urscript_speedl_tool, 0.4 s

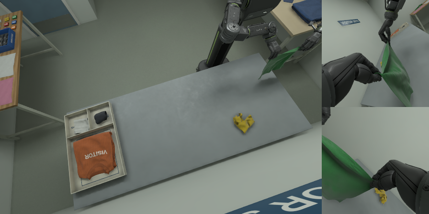R 736 896 694, 15 94 -30, 41 -34 -85, 0, tips 12 34 105, 16 43 106, 2 39 106, -10 38 102, -24 40 92. L 947 894 761, -30 91 -30, 63 42 65, 0, tips 12 -32 106, 17 -42 105, 4 -40 107, -11 -38 102, -23 -40 92. Base. Camera 1187, -6 93 35, 100 7 0

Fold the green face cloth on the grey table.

speedl(in_tool([0.007, -0.001, -0.002, 0.00, 0.00, 0.00]), a=5) # right
rq_move(255) # right
set_thumb([0.000, 0.000, 0.000]) # right
set_index([0.000, 0.000, 0.000]) # right
set_middle([0.000, 0.000, 0.000]) # right
set_ring([0.000, 0.000, 0.000]) # right
set_little([0.000, 0.000, 0.000]) # right
speedl(in_tool([-0.001, 0.007, -0.003, 0.00, 0.00, 0.00]), a=5) # left
rq_move(255) # left
set_thumb([0.000, 0.000, 0.000]) # left
set_index([0.000, 0.000, 0.000]) # left
set_middle([0.000, 0.000, 0.000]) # left
set_ring([0.000, 0.000, 0.000]) # left
set_little([0.000, 0.000, 0.000]) # left
set_base([0.000, 0.000, 0.001])
